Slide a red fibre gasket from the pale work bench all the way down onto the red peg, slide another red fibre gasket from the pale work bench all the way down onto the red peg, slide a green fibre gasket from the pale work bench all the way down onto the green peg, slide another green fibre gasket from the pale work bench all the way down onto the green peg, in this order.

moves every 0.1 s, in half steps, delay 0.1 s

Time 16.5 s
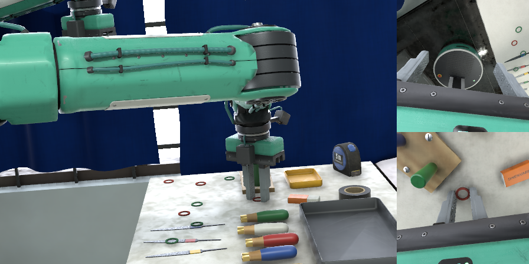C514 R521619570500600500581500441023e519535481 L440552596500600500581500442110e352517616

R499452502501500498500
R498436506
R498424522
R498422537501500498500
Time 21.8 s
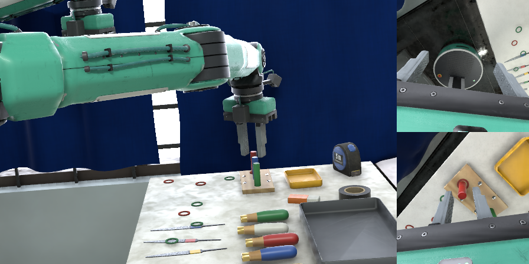C514 R522604608502600503581500441040e495535517 L440552596500600500581500442110e352517616

R455460489499508502500
R427480485499508502500
R408500480499510502500e515488484 Le503504500
R400514481499510502500
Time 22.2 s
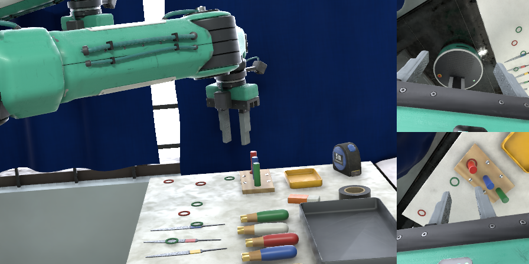C514 R513597606502600502578500437040e500530513 L440552596500600500581500442110e352517616

R409532482497510503500
R427546485497510503500
R452550489497508503500
R474546494499508502500
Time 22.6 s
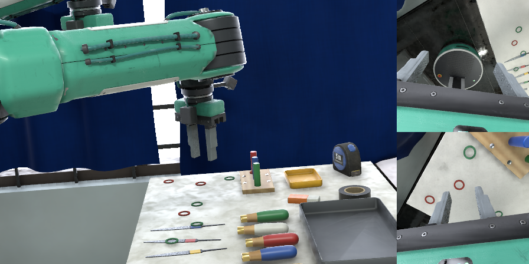C514 R493605602501600501572500431040e502530511 L440552596500600500581500442110e352517616

R488536496499506502500
R495520496
R497508497500502500500
hold
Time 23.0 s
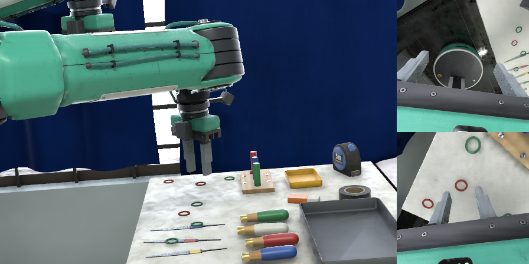C514 R491612602500600500570500428040e501534512 L440552596500600500581500442110e352517616

hold
hold
R500506500
R502514501
R500520503
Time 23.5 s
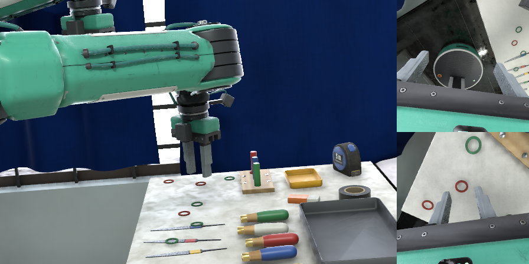C514 R491613602500600500569500428040e501535512 L440552596500600500581500442110e352517616

R500520503
R500518500
R500512497
R498508496
